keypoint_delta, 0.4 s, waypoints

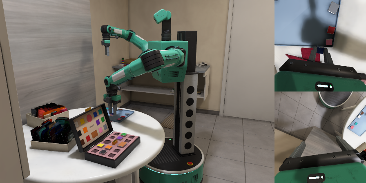R -264 151 1894, 0 100 0, 24 0 -97, 110. L -165 479 1305, -1 100 0, 83 0 -56, 25. Base. Camera 1258, 0 25 97, 100 1 0

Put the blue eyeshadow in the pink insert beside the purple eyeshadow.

R501500499500499500500500500 L569462371499500504503500494
